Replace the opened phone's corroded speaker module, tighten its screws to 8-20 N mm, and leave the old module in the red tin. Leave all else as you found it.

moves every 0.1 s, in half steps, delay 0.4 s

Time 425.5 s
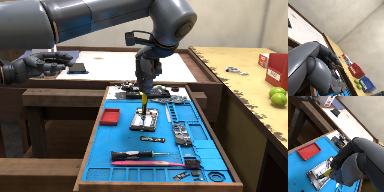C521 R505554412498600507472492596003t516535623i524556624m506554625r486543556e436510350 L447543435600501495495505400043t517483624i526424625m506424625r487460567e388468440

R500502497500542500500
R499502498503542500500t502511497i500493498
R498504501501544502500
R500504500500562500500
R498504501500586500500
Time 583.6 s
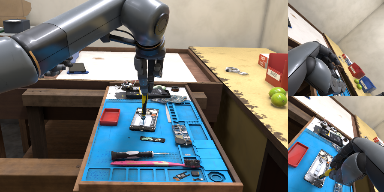C521 R505554412501600508517492598004t517535623i524556624m506554625r486543556e435526331 L447544435600501495495505400043t517483624i526424625m506424625r487460567e388468440

R503500500
hold
Ri500494498m500495497
hold
hold
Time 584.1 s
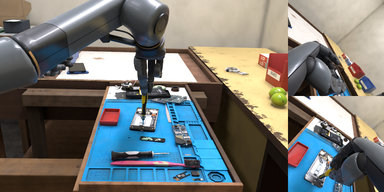C521 R505554411501600508517492598004t517535623i524556624m506554625r486543556e435526331 L447544435600501495495505400043t517483624i526424625m506424625r487460567e388468440

R497498500
hold
hold
hold
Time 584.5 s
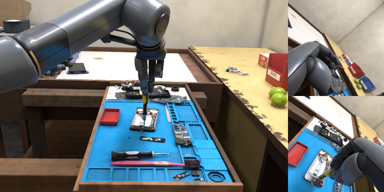C521 R505554411501600508517492598004t517535623i524557624m506554625r486543556e435526331 L447544435600501495495505400043t517483624i526424625m506424625r487460567e388468440

hold
R500502500
R500504500
R500504500
hold
Rt501509497i500495498m500496498
Rt501507498i500495499
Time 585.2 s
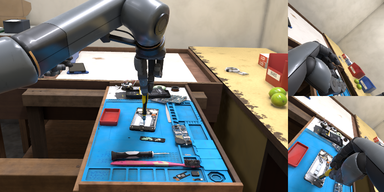C521 R505554411501600508517492598004t517535623i524557624m506554625r486543556e435527331 L447544435600501495495505400043t517483624i526424625m506424625r487460567e388468440

hold
R498502501
hold
hold
Rt500509497i500495498
